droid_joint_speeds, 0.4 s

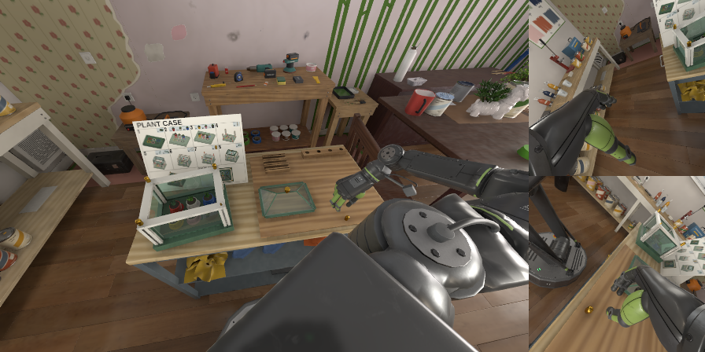R joints 94 120 -118 102 123 -66 -99, 176 -494 81, 0 0 -100, 40 92 0, 30, tips 15 24 125, 24 70 125, 7 69 126, -10 40 66, -21 38 59. L joints 69 124 -50 132 105 -63 15, 276 424 345, 0 0 -100, -100 0 0, 96, tips 15 12 123, 21 -106 124, 4 -106 125, -13 -107 122, -28 -104 102. Torso joints 458. Base. Head -39 48. Camera 80 -50 626, 53 -42 -74, -63 -78 0

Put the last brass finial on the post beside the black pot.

[-0.03, 0.12, -0.05, -0.09, 0.01, -0.08, -0.22, 0.69, 0.000, 0.000, 0.000, 0.000, 0.000, 0.000, 0.000, 0.000, 0.000, 0.000, 0.000, 0.000, 0.000, 0.000, 0.000, 0.00, 0.00, 0.00, 0.00, 0.00, 0.00, 0.00, 0.00, 0.000, 0.000, 0.000, 0.000, 0.000, 0.000, 0.000, 0.000, 0.000, 0.000, 0.000, 0.000, 0.000, 0.000, 0.000, 0.000, 0.000, 0.000, 0.000, 0.00, 0.00]
